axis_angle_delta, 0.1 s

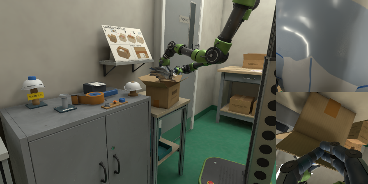R 573 -195 180, 3 91 -41, -87 -18 -46, 0, tips 0 -5 145, 12 4 146, -12 4 146. L 580 45 219, -2 9 -100, 100 -3 -2, 96, tips 0 57 145, 12 -55 146, -12 -56 146. Base. Camera 92 1275 436, 49 -83 -25, -86 -51 -1

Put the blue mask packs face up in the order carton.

right position: 0.0 0.0 0.0; thumb: 0.0 0.2 -0.1; index: 0.0 -0.1 0.0; middle: 0.0 -0.1 0.0
left position: -0.1 0.0 -5.1; rotation: -0.47 -0.88 -0.04 0.2; gripper: 8.1; thumb: 0.0 -0.4 0.0; index: 0.0 0.3 0.1; middle: 0.0 0.4 0.0
base: 0.0 0.0 0.0
